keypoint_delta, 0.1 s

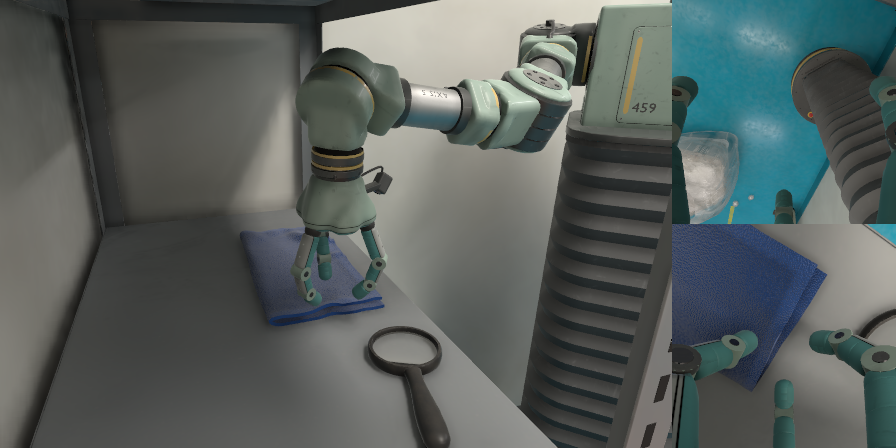R -3 277 538, -3 100 9, 31 9 -95, 50, tips 0 -33 147, 28 16 147, -28 16 147. L 564 124 475, 0 100 0, -90 0 44, 142, tips 0 82 147, 71 -41 147, -71 -41 147. Camera 1275, 0 34 94, 100 0 0

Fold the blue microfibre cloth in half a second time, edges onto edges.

R499506501499499505501499497t500501500i500500500m500500500 L500500500
